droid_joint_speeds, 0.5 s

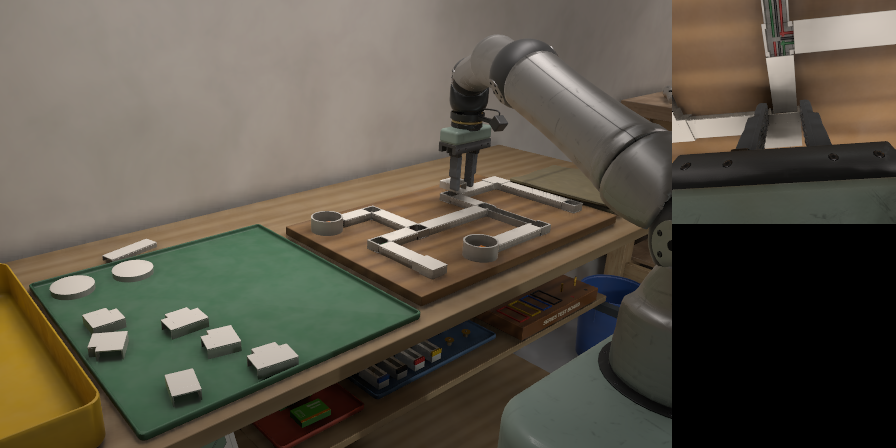R joints 20 69 -34 41 32 77 139, 657 -366 72, 0 0 -100, 0 100 0, 34. Torso joints 512. Camera -166 642 477, 72 -58 -37, -63 -78 1

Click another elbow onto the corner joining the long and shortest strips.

[-0.01, 0.04, 0.01, 0.04, 0.01, -0.10, 0.01, 0.74, 0.000]
